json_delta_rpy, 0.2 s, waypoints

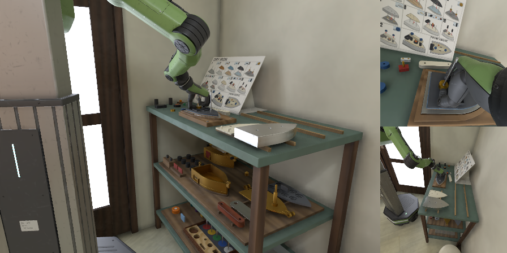R 339 -506 836, 30 -5 -95, 13 -99 9, 16, tips 15 24 107, 18 67 107, 6 43 68, -10 40 60. Base. Camera -768 -403 1050, 96 -5 -26, -5 -100 -1

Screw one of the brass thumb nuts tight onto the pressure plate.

{"arm": {"position": {"x": 0.2, "y": 4.0, "z": 0.0}, "rotation": {"roll": 5.6, "pitch": 1.0, "yaw": 35.4}, "grip": 0.13, "thumb": {"thumb_x": 2.3, "thumb_y": 3.4, "thumb_z": -1.4}, "index": {"index_x": -0.5, "index_y": -2.1, "index_z": -0.4}, "middle": {"middle_x": 0.0, "middle_y": 0.0, "middle_z": 6.0}, "ring": {"ring_x": 0.0, "ring_y": 0.0, "ring_z": 6.0}}}
